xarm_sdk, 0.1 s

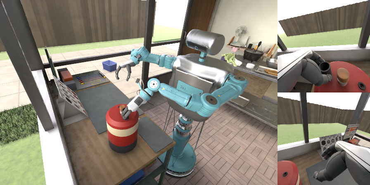R 477 -323 403, 47 28 -84, 50 -86 -1, 54, tips 15 13 125, 21 81 125, 4 81 125. L 620 -110 319, 18 -48 -86, -94 -35 0, 28, tips 16 -25 124, 21 -68 125, 4 -68 125. Base. Camera 980 342 832, -59 -59 -55, -73 69 5
right.set_servo_cartesian([477.1, -322.6, 403.4, -179.4, -33.4, 29.9])
right.set_gripper_position(476)
right.move_thumb(15.2, 12.6, 124.5)
right.move_index(21.1, 81.4, 125.3)
right.move_middle(3.8, 81.2, 124.9)
left.set_servo_cartesian([620.5, -109.7, 318.8, -179.7, -30.7, -69.4])
left.set_gripper_position(244)
left.move_thumb(16.3, -25.1, 124.0)
left.move_index(21.0, -67.7, 124.9)
left.move_middle(4.1, -67.7, 124.5)
base.move(0.0, 0.0, 0.0)

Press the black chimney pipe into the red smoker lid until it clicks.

right.set_servo_cartesian([478.2, -323.1, 403.0, -179.3, -33.3, 29.9])
right.set_gripper_position(481)
right.move_thumb(15.4, 12.2, 124.8)
right.move_index(21.0, 81.2, 125.3)
left.set_servo_cartesian([620.5, -111.1, 307.7, -180.4, -30.2, -69.0])
left.set_gripper_position(113)
left.move_thumb(17.5, -56.0, 113.0)
left.move_index(20.1, -48.4, 118.6)
left.move_middle(4.8, -56.8, 121.6)
